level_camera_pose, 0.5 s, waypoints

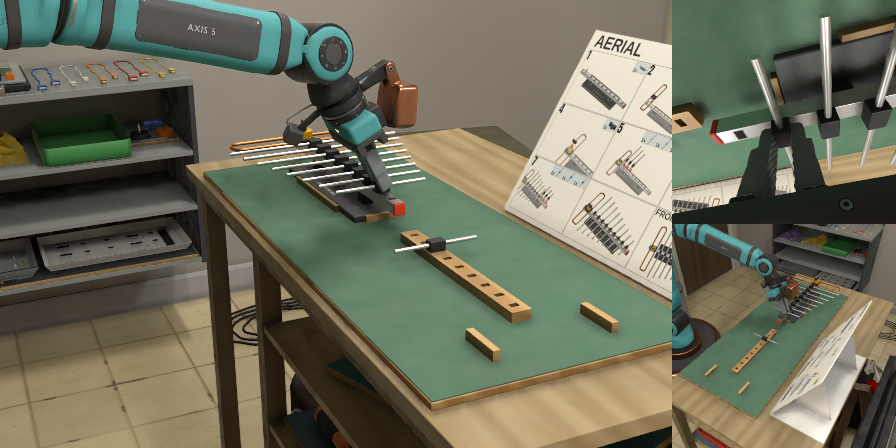R 57 425 1333, 41 90 17, -38 0 92, 14. Base. Camera 502, -1 35 94, 100 3 0
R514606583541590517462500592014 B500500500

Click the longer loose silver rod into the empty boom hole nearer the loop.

R514605583540590517462500593029
